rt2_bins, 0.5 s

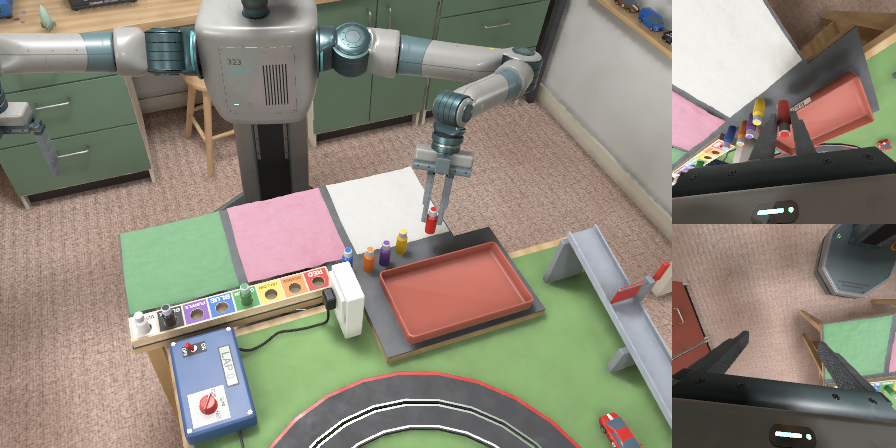R 449 -501 233, 0 0 -100, 0 100 0, 128. L 501 411 107, 40 -11 -91, 25 97 -1, 25. Camera 1424 136 1130, -66 4 -75, 4 100 1

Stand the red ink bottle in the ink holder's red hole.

0 128 128 128 128 128 128 0 154 69 156 128 128 152 214
